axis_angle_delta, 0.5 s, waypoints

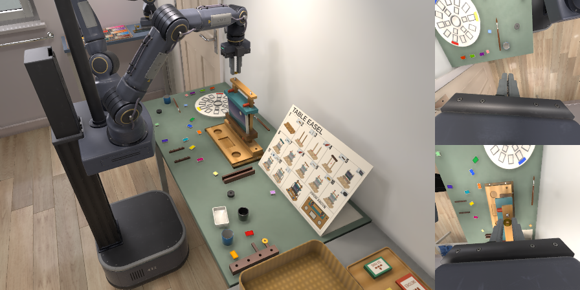R 544 -144 324, 0 0 -100, 100 0 0, 18. L 338 334 327, 1 0 -100, -96 26 -1, 2. Base. Camera -22 -1257 911, 31 73 -62, 91 -41 -4

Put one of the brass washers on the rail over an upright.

right position: 0.1 0.2 -0.4; rotation: 0.27 -0.35 -0.90 0.9; gripper: 1.2
left position: 0.0 -0.1 0.0; rotation: -0.76 0.64 0.14 0.4; gripper: 0.6
base: 0.0 0.0 0.0
